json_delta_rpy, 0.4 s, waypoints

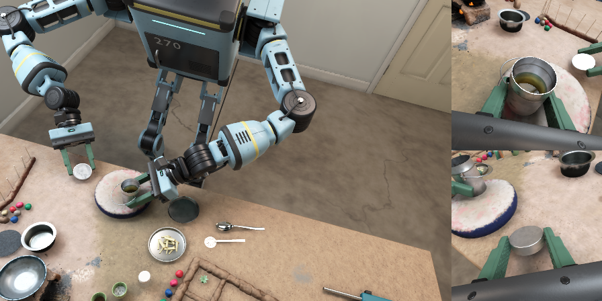R 599 -135 24, 67 55 -51, 64 -77 1, 49. L 654 34 47, 43 -75 -51, -87 -50 0, 47. Camera 1132 264 814, -69 -2 -73, -20 96 17

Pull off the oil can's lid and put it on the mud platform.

{"right": {"position": {"x": -0.4, "y": 0.2, "z": -9.9}, "rotation": {"roll": -0.1, "pitch": 0.0, "yaw": 0.0}, "grip": 0.40}, "left": {"position": {"x": 0.2, "y": 1.0, "z": 0.1}, "rotation": {"roll": 0.1, "pitch": 0.2, "yaw": -0.3}, "grip": 0.34}}
